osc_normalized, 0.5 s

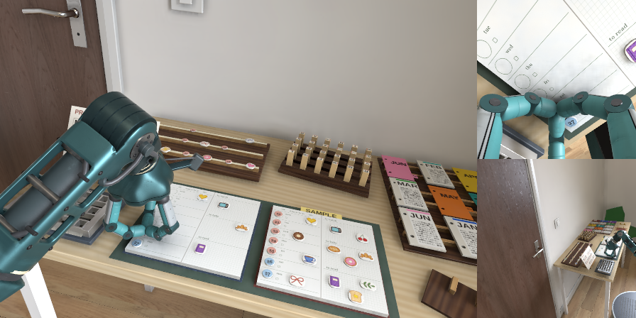R 314 -89 9, 0 0 -100, -98 -21 0, 2, tips 0 -9 136, 8 5 136, -8 4 136. Base. Camera -62 -282 410, 85 11 -51, 18 -98 8

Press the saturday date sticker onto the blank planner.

[0.008, 0.003, 0.066, 0.000, 0.000, 0.000, 0.90, 0.000, -0.018, -0.002, 0.015, 0.014, -0.002, -0.015, 0.014, -0.002, 0.000, 0.000, 0.000]
